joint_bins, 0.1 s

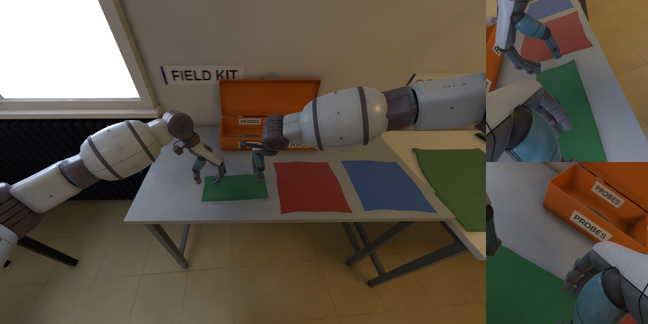R joints 121 36 -120 108 66 -56 80, 677 -64 896, -27 2 -96, 96 6 -27, 48, tips 21 24 153, 30 93 155, 6 92 154. L joints 80 45 -64 102 83 -79 -23, 643 143 897, -19 22 -96, -24 94 26, 46, tips 21 -25 153, 30 -92 155, 5 -91 155. Torso joints 482. Base. Head 0 45. Camera 196 1 1448, 71 0 -71, 0 -100 0

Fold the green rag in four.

127 127 127 129 123 127 131 107 128 128 128 128 128 128 128 128 128 127 130 128 134 127 130 118 105 128 128 128 128 128 128 128 127 128 127 128 128 128 128 128
